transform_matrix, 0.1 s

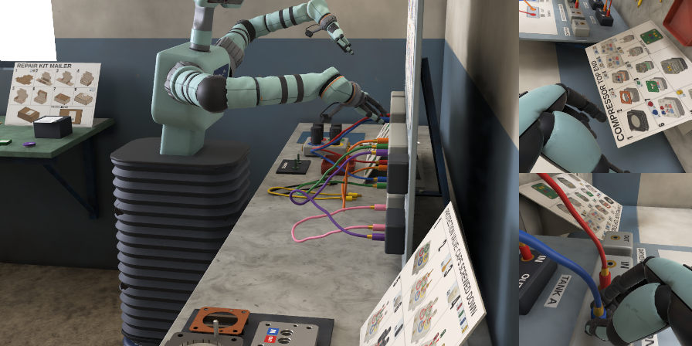R 628 -276 272, 73 11 -67, 4 98 21, 10, tips 11 27 105, 18 48 106, 3 51 105. L 477 469 367, 58 21 -79, -35 94 0, 47, tips 13 3 104, 12 -77 105, 6 -36 63. Base. Camera 687 -2131 659, -20 94 -28, 98 20 -2
right matrix: -0.680 0.040 0.732 0.628 0.181 0.977 0.115 -0.276 -0.710 0.210 -0.672 0.272; gripper: 0.010; thumb: 0.011 0.027 0.105; index: 0.018 0.048 0.106; middle: 0.003 0.051 0.105
left matrix: -0.739 -0.350 0.576 0.477 -0.278 0.937 0.212 0.469 -0.614 -0.004 -0.790 0.367; gripper: 0.047; thumb: 0.013 0.003 0.104; index: 0.012 -0.077 0.105; middle: 0.006 -0.036 0.063
base: 0.000 0.000 0.000

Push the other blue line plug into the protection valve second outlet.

right matrix: -0.684 0.064 0.727 0.609 0.185 0.979 0.088 -0.281 -0.706 0.194 -0.682 0.281; gripper: 0.011; thumb: 0.011 0.027 0.104; index: 0.018 0.049 0.105; middle: 0.003 0.053 0.105
left matrix: -0.749 -0.362 0.554 0.488 -0.293 0.932 0.213 0.476 -0.594 -0.003 -0.805 0.324; gripper: 0.033; thumb: 0.013 -0.009 0.091; index: 0.013 -0.069 0.093
